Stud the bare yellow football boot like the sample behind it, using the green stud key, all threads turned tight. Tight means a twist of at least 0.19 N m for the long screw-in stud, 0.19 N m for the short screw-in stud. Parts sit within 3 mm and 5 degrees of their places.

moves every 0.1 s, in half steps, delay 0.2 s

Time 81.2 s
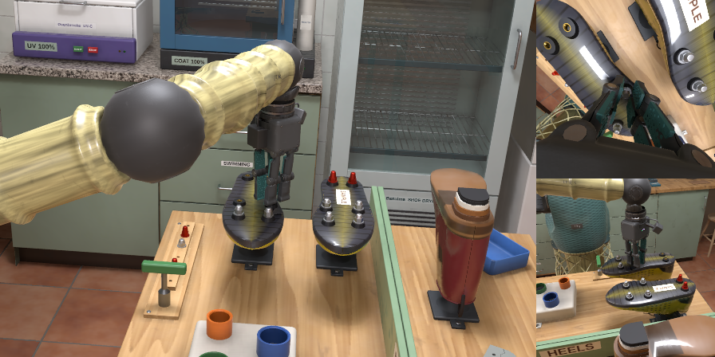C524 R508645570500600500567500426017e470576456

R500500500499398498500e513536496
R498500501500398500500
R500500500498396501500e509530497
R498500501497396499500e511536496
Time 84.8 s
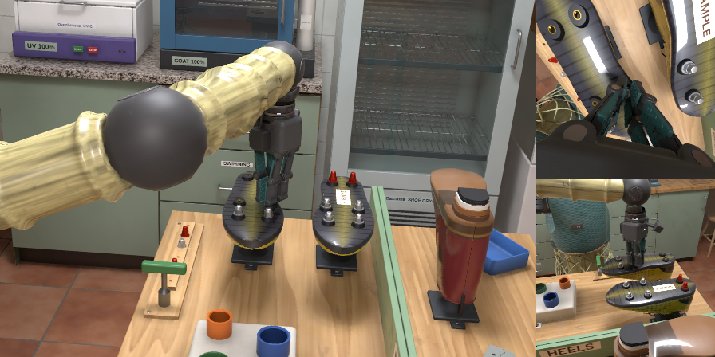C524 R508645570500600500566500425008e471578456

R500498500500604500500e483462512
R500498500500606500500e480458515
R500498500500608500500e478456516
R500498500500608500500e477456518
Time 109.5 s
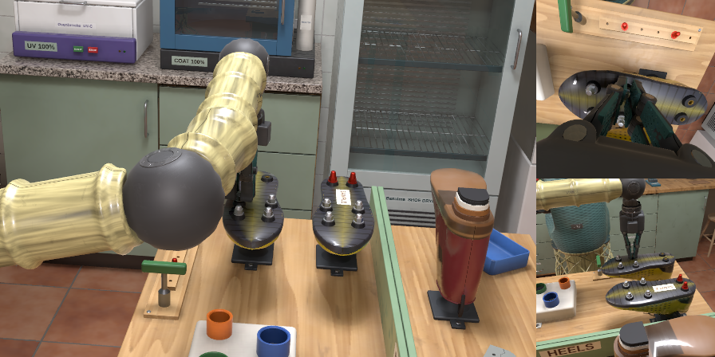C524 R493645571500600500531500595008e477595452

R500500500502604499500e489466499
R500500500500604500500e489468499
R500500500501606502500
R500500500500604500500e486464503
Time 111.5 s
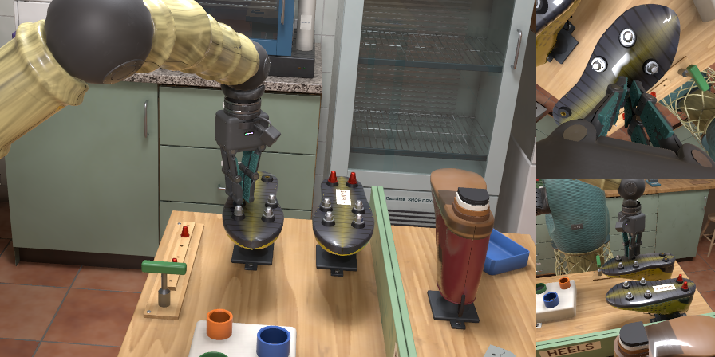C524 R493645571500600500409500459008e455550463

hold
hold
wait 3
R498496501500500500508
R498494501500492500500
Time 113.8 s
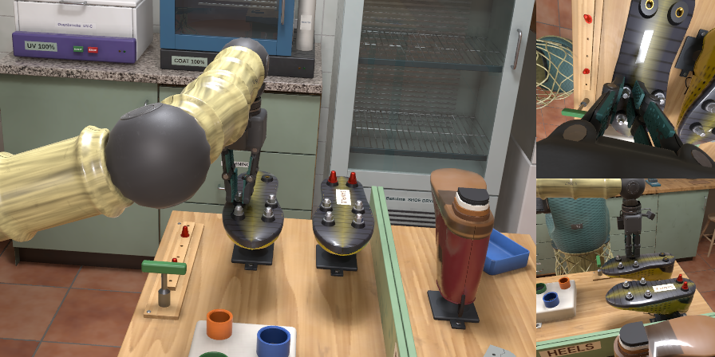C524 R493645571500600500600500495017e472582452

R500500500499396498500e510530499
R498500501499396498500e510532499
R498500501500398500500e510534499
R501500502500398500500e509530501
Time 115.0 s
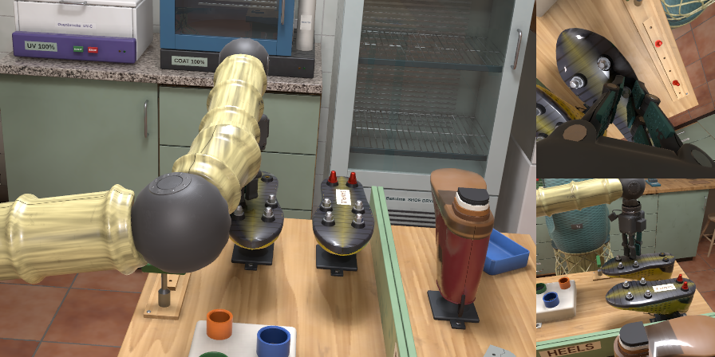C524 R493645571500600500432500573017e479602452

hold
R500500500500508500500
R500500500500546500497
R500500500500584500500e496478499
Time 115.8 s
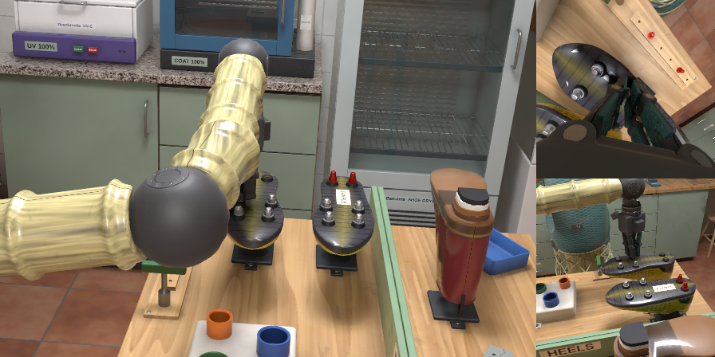C524 R493645571500600500470500595009e478601452

R500498500500606500500
R500498500500604500500e491470499
R500498500500604500500
R500498500500604500500e490468501
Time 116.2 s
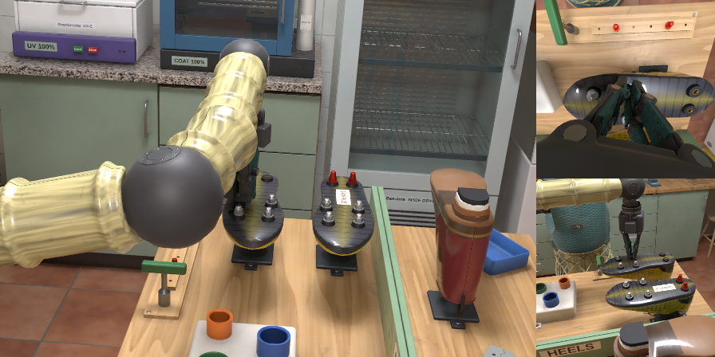C524 R493645571500600500547500588008e476594452

R500498500500604500500e490470501
R500498500500604500500e490470501
R500498500500604500500
R500498500500604500500e487462504
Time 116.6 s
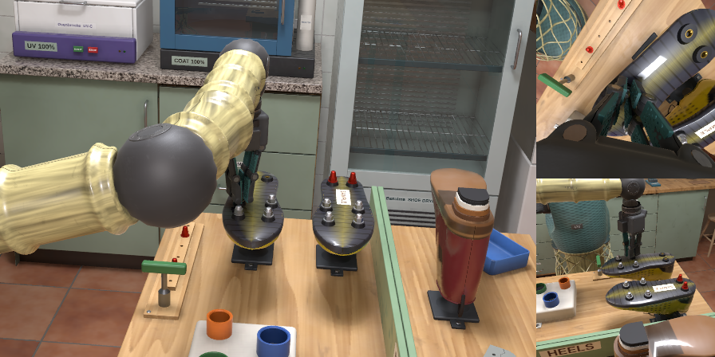C524 R493645571500600500596500528008e474588452

R500498500500604500500
R500498500500604500500e484460508
R500498500500604500500e484462508
R500498500500604500500e482460508
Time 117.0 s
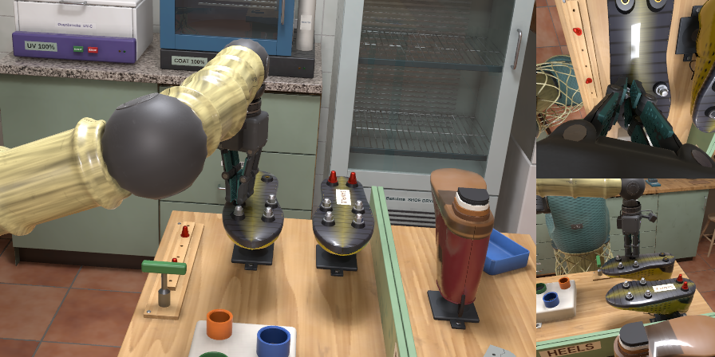C524 R493645571500600500587500451008e471579453

R500498500500604500500
R500498500500604500500e479454511
R500498500500606500500e479456513
R500498500500608500500e475452515
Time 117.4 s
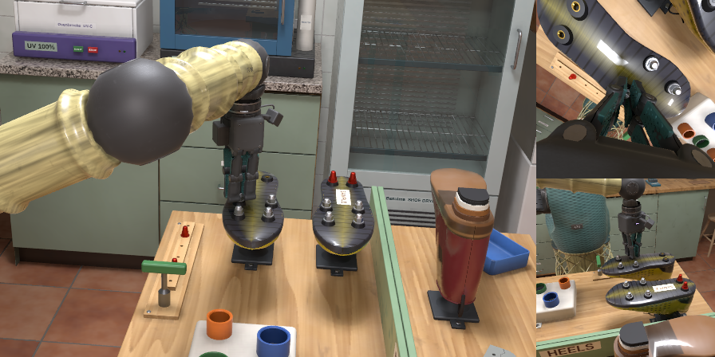C524 R493645571500600500526500404008e467570455

R500498500500608500500
R500498500500608500500e469448521
R498498501500608500500
R498498501500602500500e467452526
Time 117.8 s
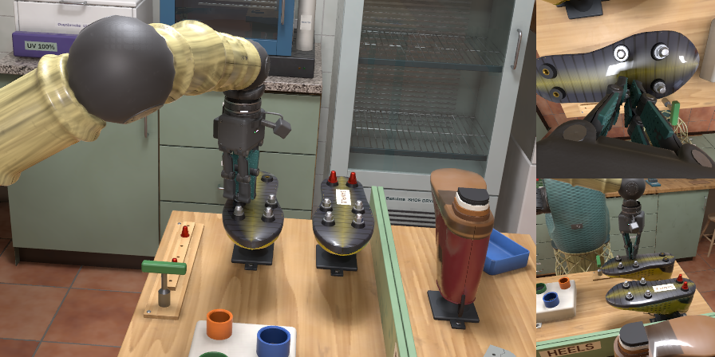C524 R493645571500600500447500415008e462560458

R498498501500566500500
R500498500500524500500
hold
hold
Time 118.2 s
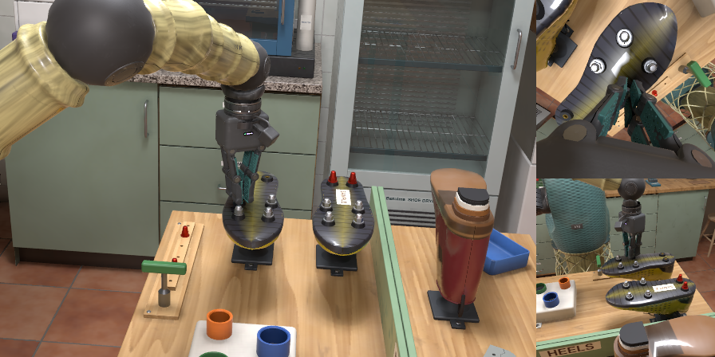C524 R493645571500600500408500461008e456551463

R500496500500500500508
R500496500500492500500
R498498501499452498500e516524486
R498502501499410498500
R502504499500392500500e536554475
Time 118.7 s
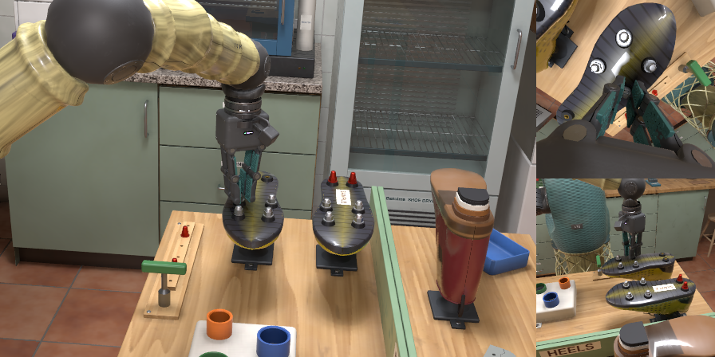C524 R493645571500600500409500459016e455550463

R500502500498390501500e536558475
R500500500498390501500e532554481
R501500502500390500500e528550484
R501500502499394498500e525548485
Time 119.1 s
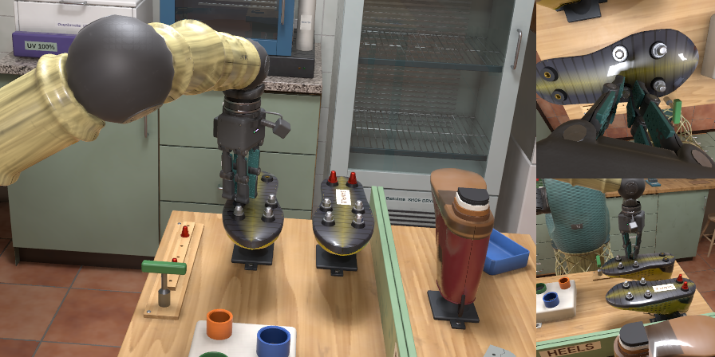C524 R493645571500600500462500408017e462561458

R500502500499396498500
R497502499498396501500e520544489
R498498501498396501500e520544491
R500502500500396500500e519542494
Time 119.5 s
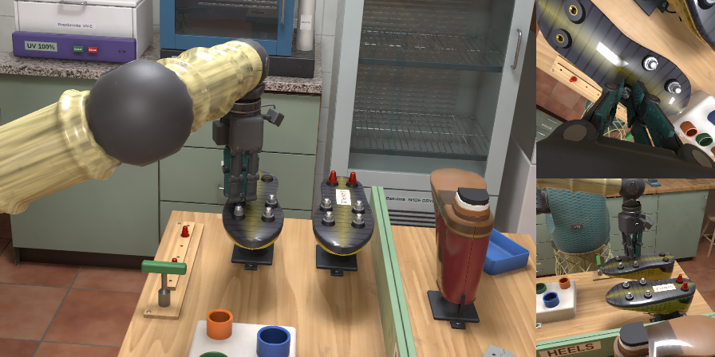C524 R494645571500600500541500409017e468571454

R500502500499396498500e517540494
R498500501499396498500e516540497
R499500503500396500500e514538497
R500500500498396501500e512536498
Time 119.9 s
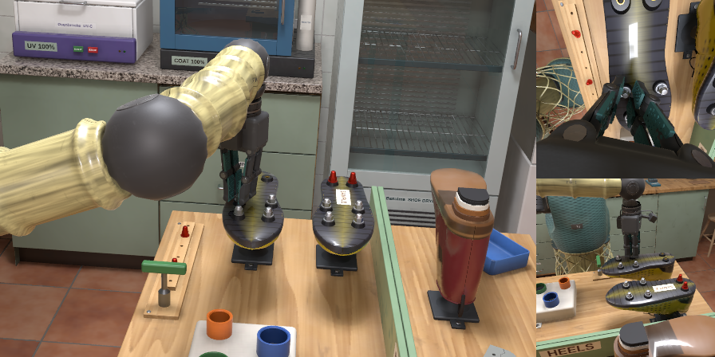C524 R493645571500600500594500466017e472581452

R500500500499396498500e512536498
R500500500499398498500
R500500500500398500500e509528503
R500500500500396500500e511536501
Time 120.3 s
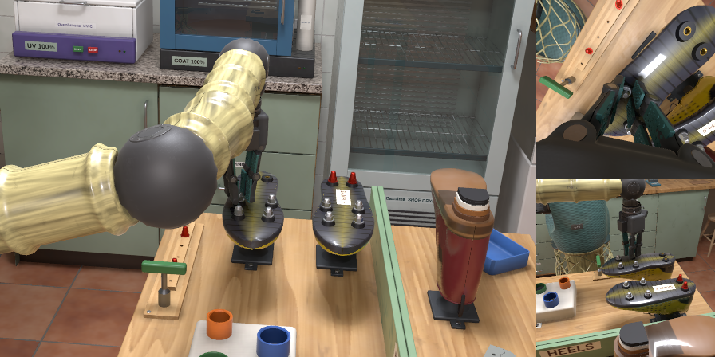C524 R493645571500600500590500543017e475589452

R500502500499396498500e509532503
R500500500499396498500e508526504
R499498503499396498500e508528504
R498500501498396501500e508528504
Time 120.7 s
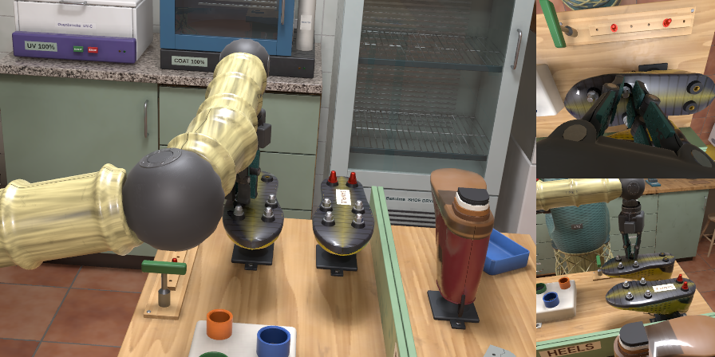C524 R493645571500600500533500594017e477595452

R500502500498396501500e507528502
R500500500499398498500e506522504
R498500501499404498490e504520501
R498500501500440500500
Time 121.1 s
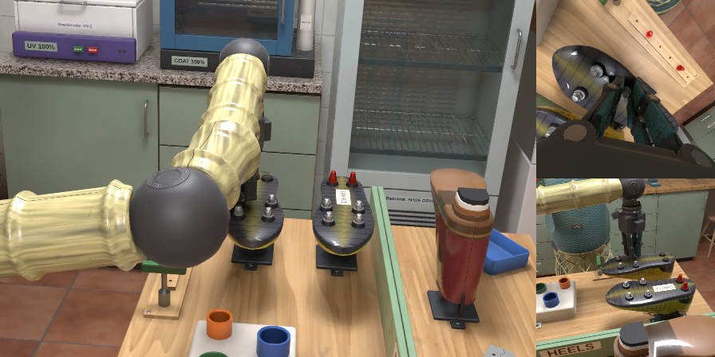C524 R493645571500600500456500590017e478602452

R500502500500478500500
hold
R500502500500508500500
R500502500500544500497e498492501
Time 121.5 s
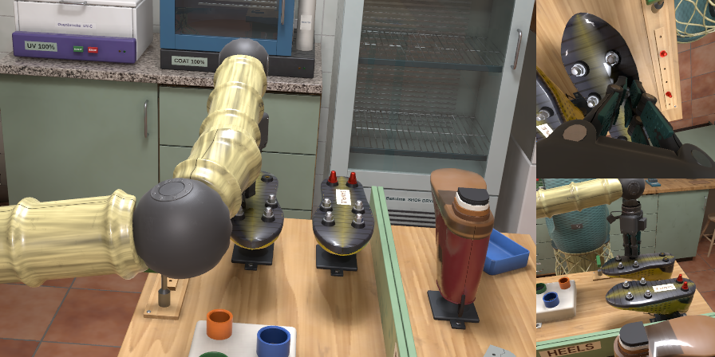C524 R493645571500600500420500560009e479604452

R500502500500582500500e496482501
R500502500501600502500e496480499
R500502500501604502500e495478497
R500502500500604500500e494474500
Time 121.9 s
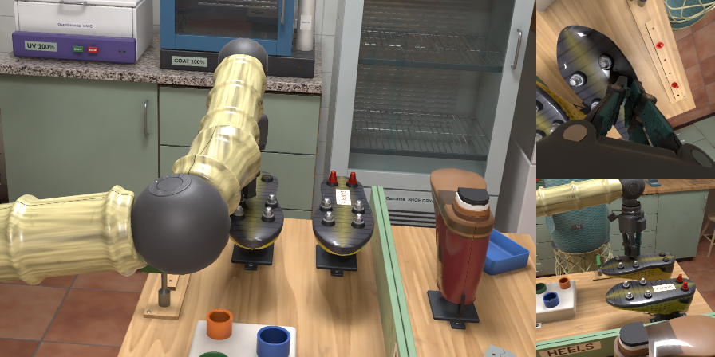C524 R493645571500600500443500582009e478602452

R500502500500604500500e493474498
R500502500500604500500e492474496
R500502500500604500500
R500500500500602500500e492470501
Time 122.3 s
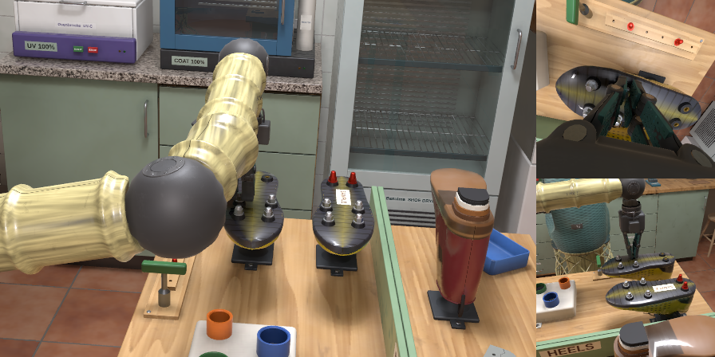C524 R493645571500600500518500598008e477597452

R500500500500602500500
R500500500501602502500e490470501
R500500500500604500500e490472501
R500500500500604500500
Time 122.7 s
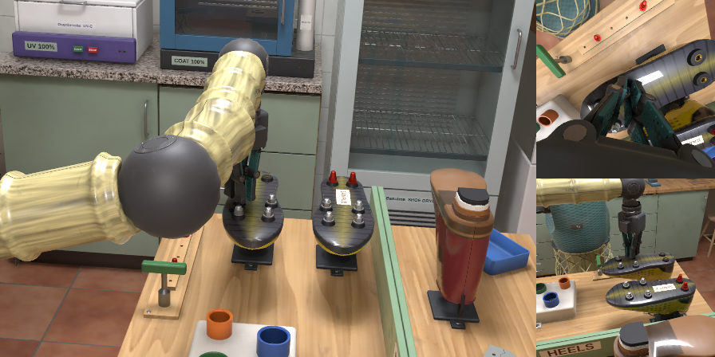C524 R493645571500600500582500557008e475590452

R500500500500602500500e488464502
R500500500500602500500
R500500500500602500500e485462505
R500500500500602500500e485466505
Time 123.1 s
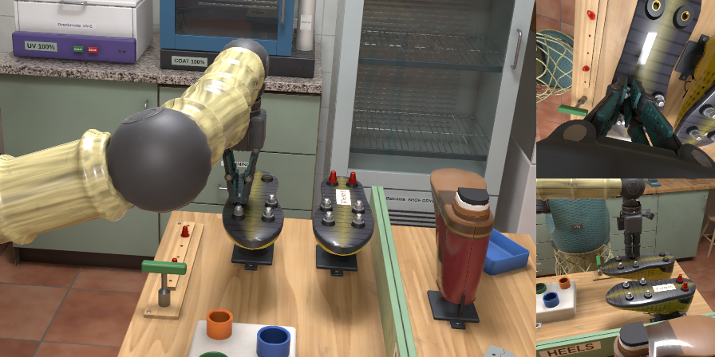C524 R493645571500600500598500481008e473583452

R500500500500602500500e484462508
R500500500500606500500e482458508
R500500500500608500500
R500500500500608500500e477452512
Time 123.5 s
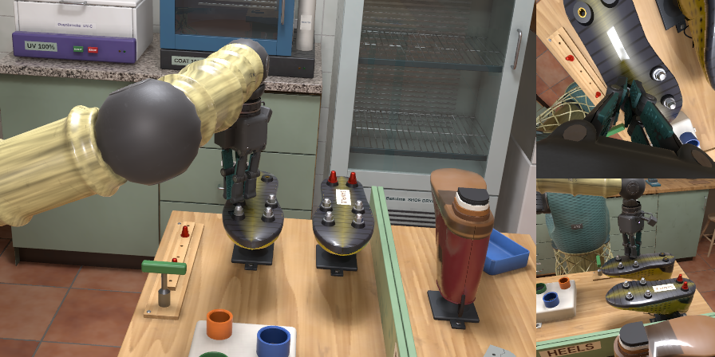C524 R493645571500600500557500418008e469574454

R500500500500608500500
R500500500502606499500e474452517
R500500500500608500500e472454518
R500500500500610500500e468450524
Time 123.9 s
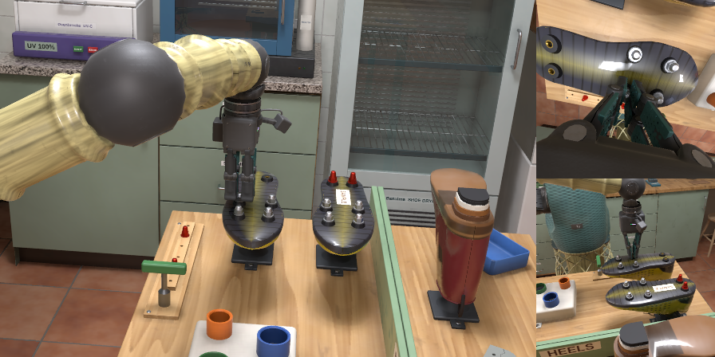C524 R493645571500600500478500402008e464564457

R500500500500602500500
R500500500500566500500e479468518
R500500500500530500508
hold
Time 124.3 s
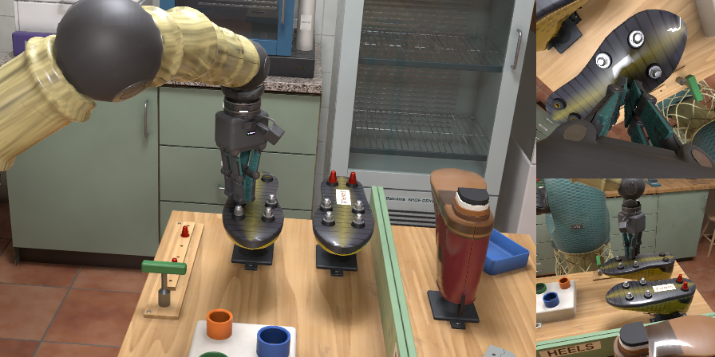C524 R493645571500600500414500449008e457553461

hold
R499498503
hold
hold
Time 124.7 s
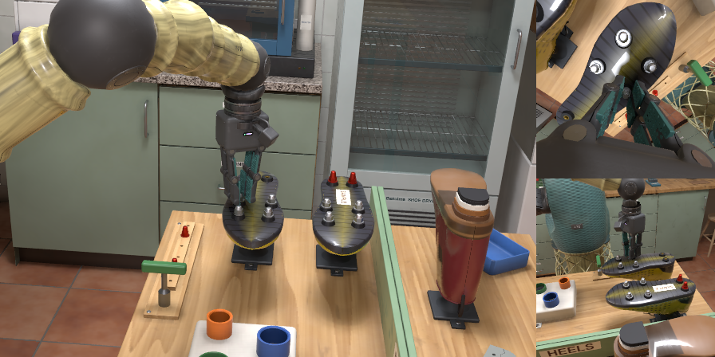C524 R494645571500600500408500461017e456551462

R500496500
R500482500
R498464501500500500511
R493452504500492500500e492490496
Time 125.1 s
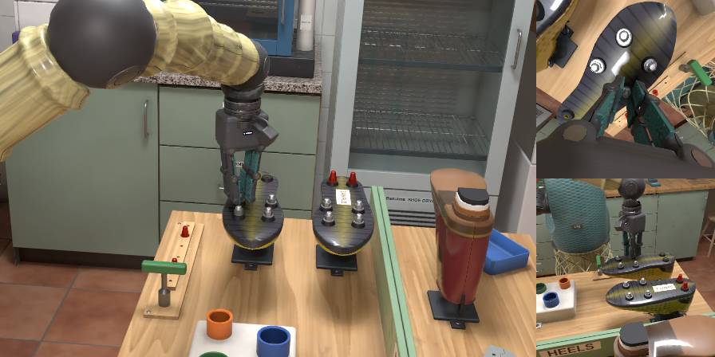C524 R493645571500600500408500460017e456551462

R486450515500480500500e496494499
R467468539500468500500e500498519
R447486562500460500500e505504539
R436496572497458499500e507508551
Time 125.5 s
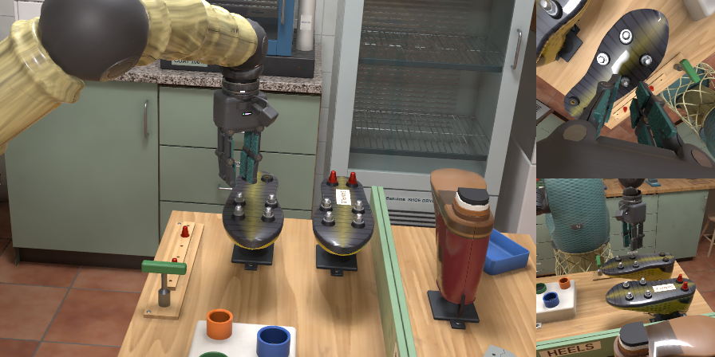C524 R492636572500600500411500454028e454549462

R436500572500456500500e507508552
R435506570500456500500e508512554
R437514570500456500500e510518556
R446540560500456500500e517530549
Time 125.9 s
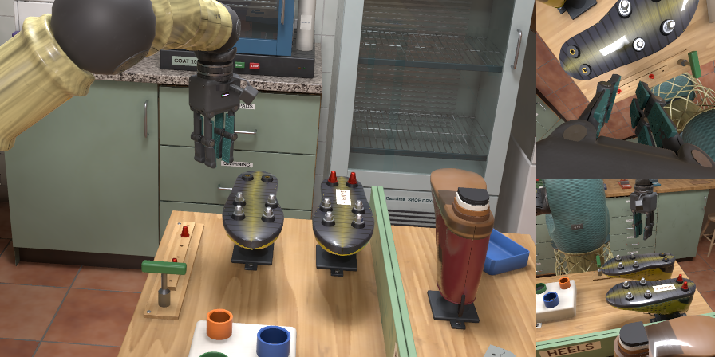C524 R479634587500600500430500428028e455550472

R462564544500456500500e524540540
R480584523501456502500e532550525
R492592509503458501500e536556513
R498590501502460499500e534558506
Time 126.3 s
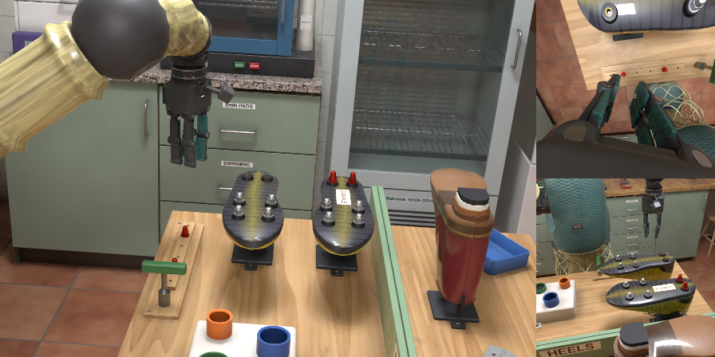C524 R468642600501600499458500409028e459556483

R499584498500462500500e530554507
R500572500500474500500e522544509
R498560501500488500500e514530510
R497544499500496500500e509522508
